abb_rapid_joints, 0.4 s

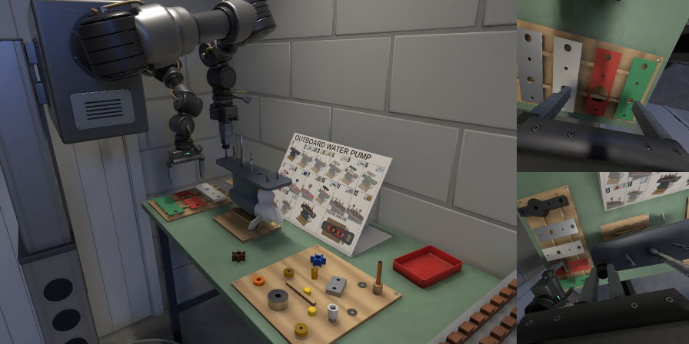R joints 101 -12 -109 89 -68 11 10, 447 74 267, 0 0 -100, 2 -100 0, 17. L joints 81 33 -125 121 -58 -26 84, 360 243 97, 0 1 -100, -100 -3 0, 110. Torso joints 855. Base. Camera -77 -959 560, 50 80 -34, 84 -54 -3
T_ROB_R: MoveAbsJ [100.8,-12.3,-109.4,88.8,-68.2,10.9,10.2], vmax, fine, tool0;
T_ROB_R: g_MoveTo 16.7;
T_ROB_L: MoveAbsJ [80.5,32.9,-124.5,120.6,-58.4,-26.3,84.4], vmax, fine, tool0;
T_ROB_L: g_MoveTo 110.0;
Set_torso [854.7];
Set_base [0.0,0.0,0.0];

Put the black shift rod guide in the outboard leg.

T_ROB_R: MoveAbsJ [99.5,-12.6,-110.3,88.1,-67.7,9.9,9.8], vmax, fine, tool0;
T_ROB_R: g_MoveTo 8.5;
T_ROB_L: MoveAbsJ [80.5,33.0,-124.5,120.6,-58.4,-26.2,84.4], vmax, fine, tool0;
